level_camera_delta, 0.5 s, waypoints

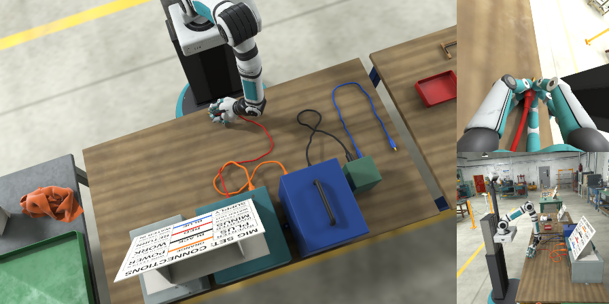R -210 1464 691, -73 65 21, 45 24 86, 13, tips 0 -14 145, 10 -3 144, 7 9 146, -9 14 145, -17 -7 146. Base. Camera 1490, -9 94 33, 99 10 0

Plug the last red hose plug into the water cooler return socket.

R500458500500500500487t500509496i493502496m492488492r504489494l513507492 B500500500
